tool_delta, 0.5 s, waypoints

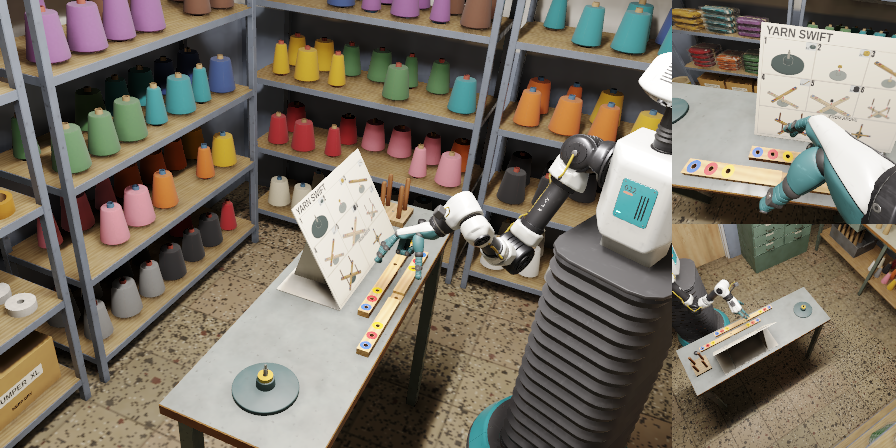R 212 916 1296, -29 86 -41, -81 1 59, 96, tips 15 -12 123, 24 106 124, 6 107 126, -10 40 66, -22 40 59. Base. Camera 1044, 3 52 85, 100 -6 0

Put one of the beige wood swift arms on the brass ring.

R503502505500499500500i500500500m500500500r500500499l500500500 B483506491
